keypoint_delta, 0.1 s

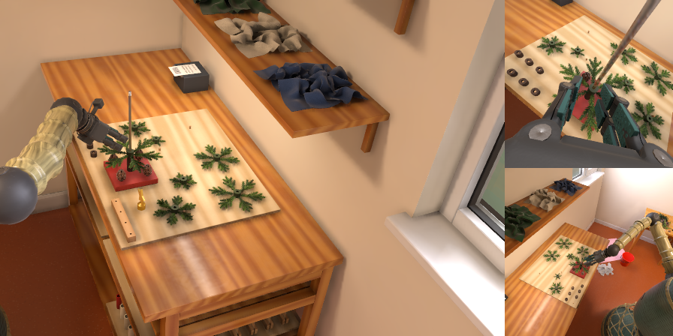R -297 1095 1508, 46 71 54, 76 0 -65, 35. Camera 2084, 7 61 79, 99 -12 0

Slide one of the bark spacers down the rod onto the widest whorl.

R445511517500502499500502498
